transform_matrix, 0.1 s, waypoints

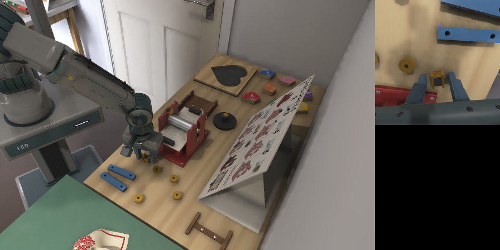R 437 248 21, -5 5 -100, -78 -62 1, 38. Base. Camera 963 11 753, -56 42 -71, 58 82 3
matrix: 0.620 -0.783 -0.050 0.437 -0.782 -0.622 0.048 0.248 -0.069 0.009 -0.998 0.021; gripper: 0.038
base: 0.000 0.000 0.000

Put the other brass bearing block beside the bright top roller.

matrix: 0.613 -0.789 -0.049 0.437 -0.787 -0.615 0.048 0.248 -0.068 0.010 -0.998 0.022; gripper: 0.000
